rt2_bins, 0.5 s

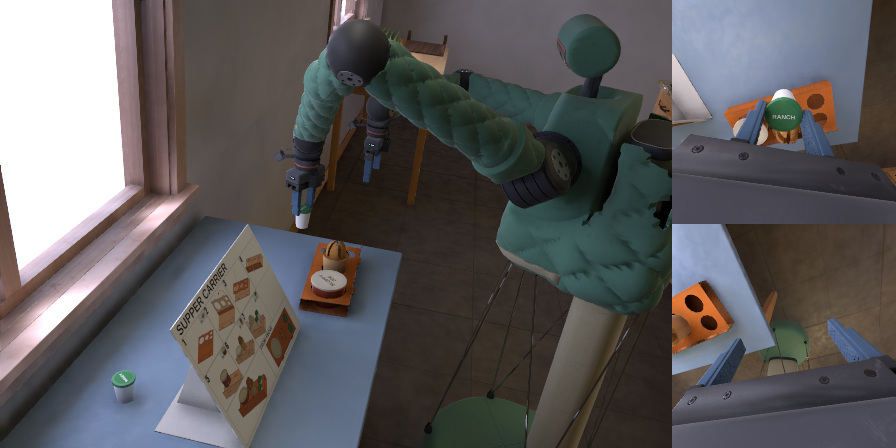R 618 38 222, 0 1 -100, 30 -96 -1, 110. L 638 362 203, 0 1 -100, -5 -100 -1, 46. Base. Camera -243 1596 972, 47 -75 -47, -82 -57 10

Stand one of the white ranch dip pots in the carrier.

0 128 128 128 128 128 128 0 102 62 95 128 128 128 163 128 128 128
